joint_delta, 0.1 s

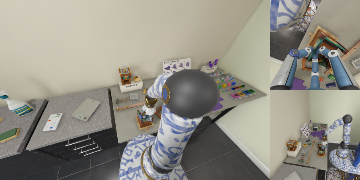R joints -3 3 -16 141 3 40 -16, 315 -52 139, -5 3 -100, 100 2 -5, 0, tips 0 -11 146, 6 4 145, -5 4 145. Torso joints 582. Base. Camera 19 129 759, 68 -19 -70, -27 -96 0

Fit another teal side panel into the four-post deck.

R502518501511510467490504t500514492i482490488m517489487
